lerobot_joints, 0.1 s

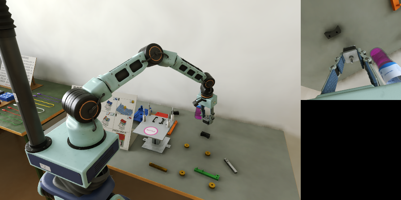R joints 21 66 -27 62 40 45 -32, 630 -389 79, 25 -10 -96, 40 91 1, 41. Torso joints 372. Base. Camera -459 -486 743, 81 35 -46, 40 -92 0
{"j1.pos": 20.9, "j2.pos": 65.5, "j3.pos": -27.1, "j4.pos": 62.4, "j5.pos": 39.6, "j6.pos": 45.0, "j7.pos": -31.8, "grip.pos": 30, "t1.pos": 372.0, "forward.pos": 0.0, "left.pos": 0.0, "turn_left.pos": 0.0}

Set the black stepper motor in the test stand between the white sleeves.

{"j1.pos": 19.8, "j2.pos": 55.4, "j3.pos": -26.7, "j4.pos": 74.8, "j5.pos": 38.1, "j6.pos": 43.8, "j7.pos": -37.5, "grip.pos": 22, "t1.pos": 372.1, "forward.pos": -0.2, "left.pos": 0.0, "turn_left.pos": 0.0}
